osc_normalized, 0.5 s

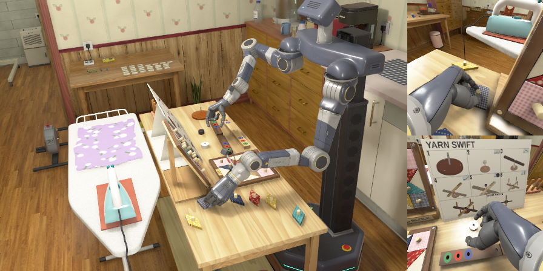R 491 -209 122, 28 50 -82, 87 -50 0, 31, tips 15 15 124, 15 78 125, 6 43 74, -10 40 66, -22 39 59. L 674 240 28, 45 -47 -76, -72 -69 0, 4, tips 15 -32 124, 16 -58 126, 6 -43 74, -10 -40 66, -21 -39 59. Base. Camera 1001 1509 1010, -22 -86 -47, -96 29 -7

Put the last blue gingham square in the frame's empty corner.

[0.000, 0.000, 0.000, 0.000, 0.000, 0.000, 0.35, 0.000, 0.000, 0.000, 0.000, 0.000, 0.000, 0.000, 0.000, 0.000, 0.000, 0.000, 0.000, 0.000, 0.000, 0.000, -0.149, 0.021, 0.297, 0.020, -0.019, -0.027, 1.00, 0.005, -0.077, -0.028, 0.011, 0.079, -0.039, -0.002, 0.001, -0.015, 0.000, -0.001, -0.019, 0.006, 0.000, -0.017, 0.000, 0.000, 0.000]
